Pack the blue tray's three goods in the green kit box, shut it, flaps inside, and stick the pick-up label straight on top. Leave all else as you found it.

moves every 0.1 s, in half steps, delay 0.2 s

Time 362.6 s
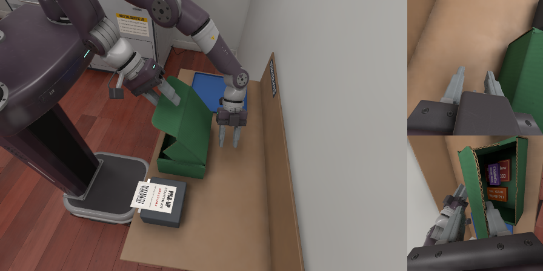C554 R490605351564576491425565511040e428498343 L537646344502584446400500497040e482556392

R526482498
R509492499
hold
hold
R498498499500500500500
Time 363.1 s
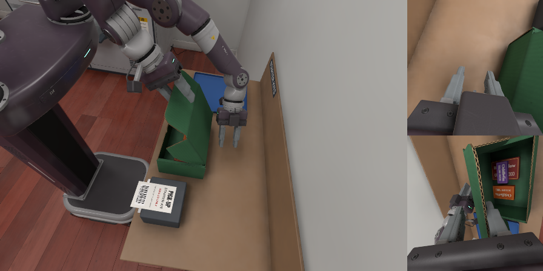C554 R498600350560580492421560511040e432494339 L537646344502584446400500497040e482556392

R498498499
B496500500
B488500500
B481500500
B482500500
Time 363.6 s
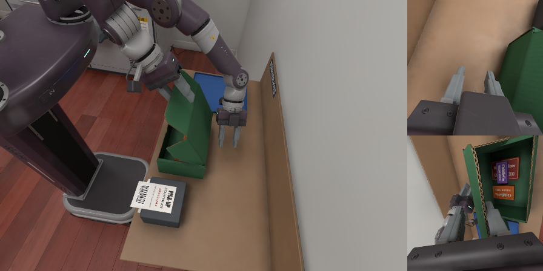C554 R497600350560580492421560511040e431494340 L536646344502584446400500497040e482556392

hold
hold
hold
hold
hold
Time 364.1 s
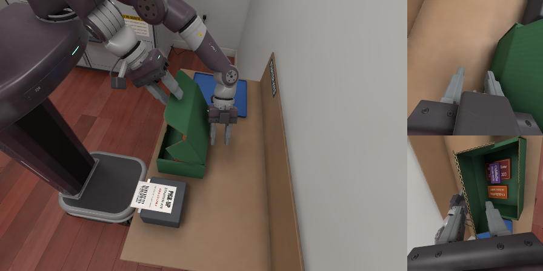C554 R491599351560580492421561511040e425494340 L529646345502584446400500497040e475556393

hold
hold
hold
L500500500
hold
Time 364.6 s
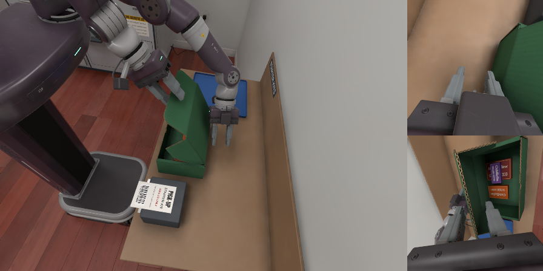C554 R491599351560580492421560511040e425494340 L530646345502584445400500497040e476556392

hold
R499498497501496490500
R503498497506490477500 L494496500
R506498496509486467500 L492494499
R506498496510484465500 L492494497
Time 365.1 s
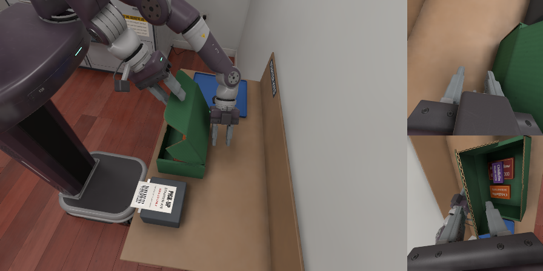C554 R492600350564577493424564510040e425494340 L530646345502584445400500497040e476556393

R508498496510484465500 L494494498500498500500
R507498498510484465500 L494496498
R504496499509486467500 L494496500
R503496499507486473500
R501496498504492482500 L496496501
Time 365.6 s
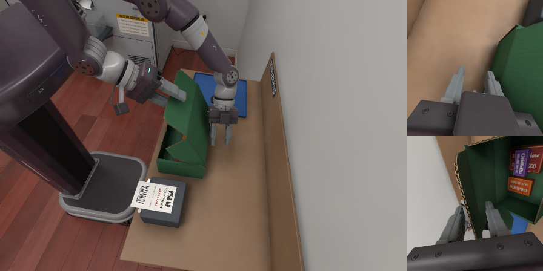C554 R494600349584554509445584506040e421503336 L529645345502584445400500496040e475554392

R498498499
hold
hold
R487506502500500500476
R474514502
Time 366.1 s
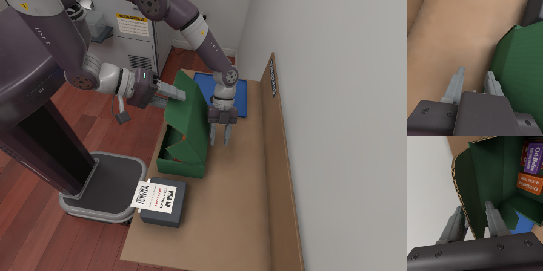C554 R494599349588545514454589506040e423508334 L528645345502584445400500496040e475553392

R470518502
R474516502500498500500
R485510501
hold
hold
